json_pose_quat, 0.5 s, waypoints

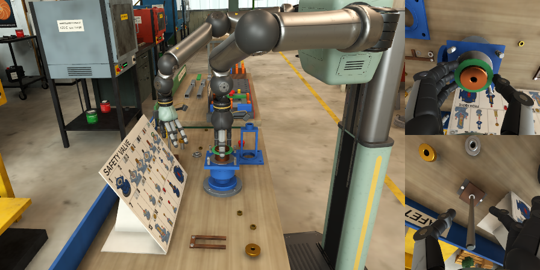R 652 -133 903, 0 0 -100, -51 86 0, 64, tips 0 -42 145, 23 102 129, 0 40 147, -23 101 131. L 454 72 942, 0 -3 -100, 17 99 -3, 71, tips 0 47 145, 23 -34 146, 0 -42 146, -23 -35 146. Base. Camera 586 1058 1434, -6 -91 -40, -100 8 -4
{"right": {"position": [0.652, -0.133, 0.903], "rotation": [0.002, 0.262, -0.965, 0.001], "gripper": 0.064, "thumb": [0.000, -0.042, 0.145], "index": [0.023, 0.102, 0.129], "middle": [0.000, 0.040, 0.147], "ring": [-0.023, 0.101, 0.131]}, "left": {"position": [0.454, 0.072, 0.942], "rotation": [0.001, -0.083, -0.996, 0.015], "gripper": 0.071, "thumb": [0.000, 0.047, 0.145], "index": [0.023, -0.034, 0.146], "middle": [0.000, -0.042, 0.146], "ring": [-0.023, -0.035, 0.146]}, "base": [0.000, 0.000, 0.000]}

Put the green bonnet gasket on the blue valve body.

{"right": {"position": [0.653, -0.133, 0.903], "ring": [-0.023, 0.103, 0.128]}, "left": {"position": [0.453, 0.071, 0.929], "gripper": 0.056, "thumb": [0.000, 0.035, 0.145], "index": [0.023, -0.028, 0.146], "middle": [0.000, -0.035, 0.146], "ring": [-0.023, -0.028, 0.145]}}
